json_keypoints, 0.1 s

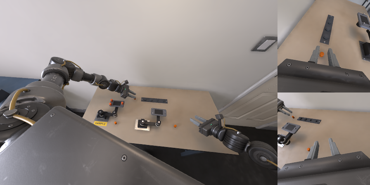R 498 -198 112, 53 62 -57, 77 -64 1, 34. L 536 271 53, 32 -72 -61, -91 -41 0, 28. Head 25 52. Camera 118 32 701, 56 26 -78, 43 -90 0
{"right": {"points": [434.3, -272.7, 180.6, 477.4, -180.6, 111.4, 518.4, -215.0, 111.9]}, "left": {"points": [498.0, 357.9, 126.4, 514.5, 261.2, 53.3, 558.3, 280.7, 53.1]}, "head": [0.440, 0.900]}

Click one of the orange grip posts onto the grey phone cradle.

{"right": {"points": [434.4, -272.9, 180.4, 477.5, -180.8, 111.3, 518.5, -215.2, 111.8]}, "left": {"points": [499.1, 356.6, 110.0, 516.0, 260.0, 36.8, 559.7, 279.5, 36.8]}}
